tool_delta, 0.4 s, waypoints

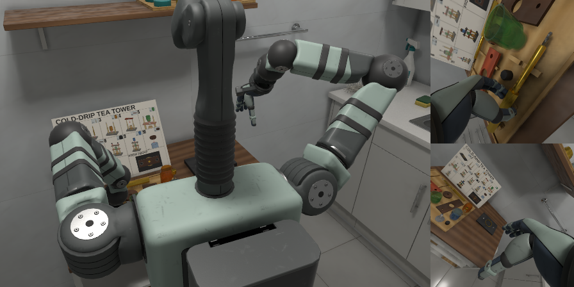R 92 452 902, 0 100 0, -36 0 93, 81, tips 13 -10 103, 18 89 104, 3 90 105, -11 90 102. L -349 853 840, -13 95 -30, 44 -21 -87, 30, tips 13 -18 104, 20 -60 106, 5 -60 105, -9 -34 56. Base. Camera 879, 0 52 85, 100 0 0

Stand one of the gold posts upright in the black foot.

R500500500500500500500 L500500500500500500490t500493500i500507500m500500500r500501501
